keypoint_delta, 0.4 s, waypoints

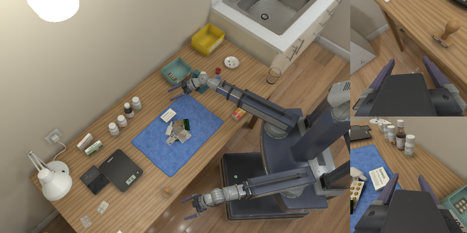R -32 1583 995, -85 51 -16, -18 0 98, 56. L 48 1638 298, -66 74 -14, -21 0 98, 80. Camera 1666, 0 88 47, 100 0 0

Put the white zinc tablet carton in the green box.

R459510450604520420519520396 L499500500501500500502500500
